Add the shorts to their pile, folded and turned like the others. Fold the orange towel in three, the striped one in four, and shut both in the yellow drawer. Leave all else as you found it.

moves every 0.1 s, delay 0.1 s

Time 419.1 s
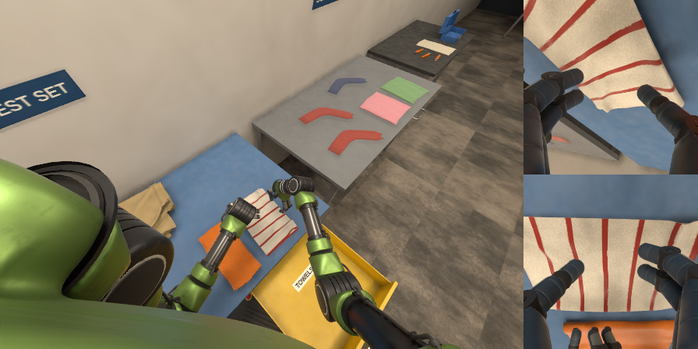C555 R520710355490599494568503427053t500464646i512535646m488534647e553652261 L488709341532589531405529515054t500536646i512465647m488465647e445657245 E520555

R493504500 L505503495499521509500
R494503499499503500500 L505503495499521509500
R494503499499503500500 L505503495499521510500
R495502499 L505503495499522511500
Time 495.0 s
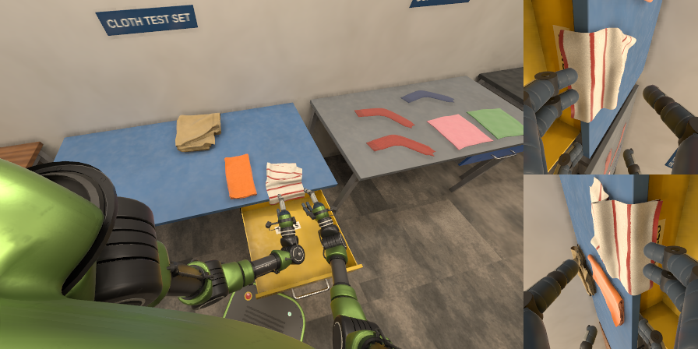C555 R553712362468542585510591459065t500459646i512540647m488540647e559662234 L522712354489542590490409541065t500542646i512460647m488460647e462662266 E520555

R499532499e501527503 L499532500e503527502
R499529500e500527502 L499530500e502527501
R499527500e500528501 L500527499e501527500
R500525499e500528499 L500525499e499528500
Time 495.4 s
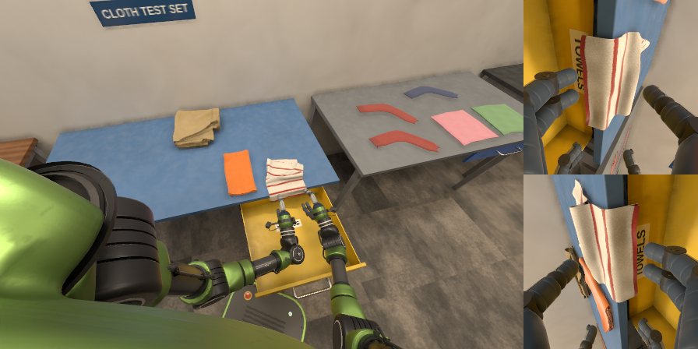C555 R555711359469542585510591459065t500459646i512540647m488540647e559659233 L523711352489542590490409541065t500542646i512460647m488460647e464659265 E520555

R500520499e499528496 L500519499e496528498
hold
L499504499
hold
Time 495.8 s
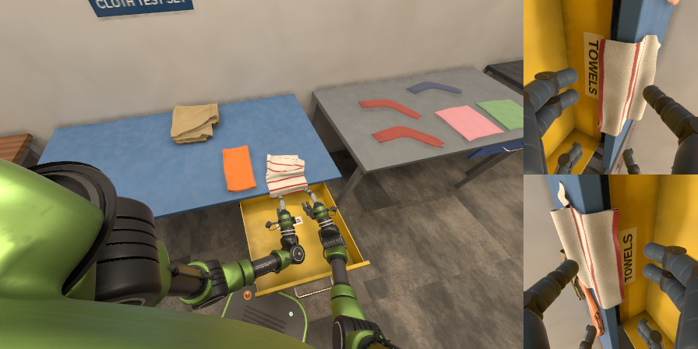C555 R551712362468542585510591459065t500459646i512540647m488540647e557661234 L520711354489542590490409541065t500542646i512460647m488460647e460661266 E520555

L499501499
hold
hold
R499500500t500499500i500501500m500501500 Lt500501500i500499500m500499500
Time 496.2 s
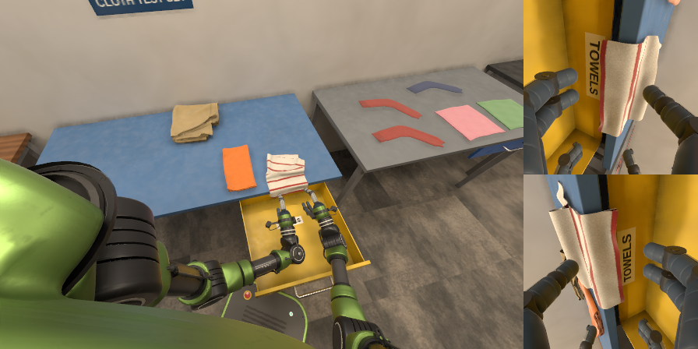C555 R552709356468542585510591459065t500459646i512540647m488540647e558658229 L521709348488542590489409541065t500542646i512460647m488460647e461658260 E520555

R499501502500501500500t500498500i500502500m500502500 L499501502t500502500i500498500m500498500
R499502505t500496500i500504500m500504500 L499503505501500501500t500504500i500496500m500496500
R499503507 L498504508
R498503509501500500500t500496500i500504500m500504500 L498504509t500504500i500496500m500496500
R497504510t500497500i500503500m500503500 L497504510501500500500i500497500m500496500
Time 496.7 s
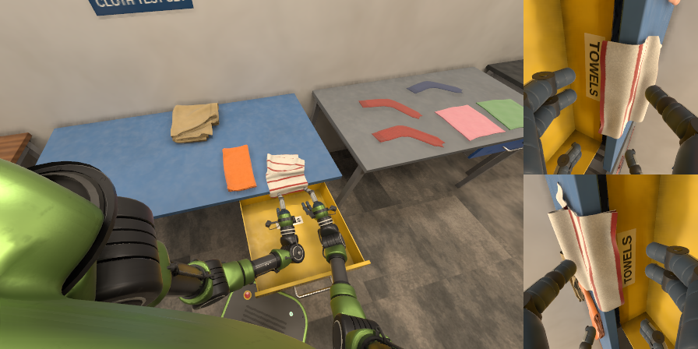C555 R552710358468542585510591459071t500455646i512543647m488543647e559658231 L521710350488541590490409540071t500545646i512457647m488457647e463658261 E520555

R497504511502500500500t500496500i500504500m500504500 L497504511501500500500t500504500i500496500m500496500
R496504512 L496505512
R496504512t500497500i500503500m500503500 L496504513501500500500t500503500i500497500m500497500
R496503513501500500500 L496503513501500500500
